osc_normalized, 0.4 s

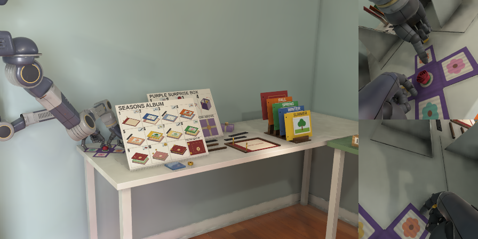R 605 -74 18, -6 28 -96, 74 -63 -23, 43, tips 15 7 118, 15 88 119, 6 43 75, -10 40 66, -21 39 60. L 548 49 12, 10 1 -99, -78 62 -7, 44, tips 14 -6 118, 15 -86 119, 6 -44 74, -10 -40 66, -21 -39 60. Base. Camera -545 -1441 568, 75 63 -22, 64 -77 0

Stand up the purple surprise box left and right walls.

[-0.003, 0.005, 0.060, 0.000, 0.000, 0.000, 0.12, 0.000, 0.000, 0.000, -0.004, -0.008, 0.001, 0.000, 0.000, 0.000, 0.000, 0.000, 0.000, 0.000, 0.000, 0.000, 0.012, -0.010, 0.030, 0.113, 0.145, 0.002, 0.14, 0.013, -0.012, 0.000, 0.000, 0.000, 0.000, 0.000, 0.000, 0.000, 0.000, 0.000, 0.000, 0.000, 0.000, 0.000, 0.000, 0.000, 0.000]
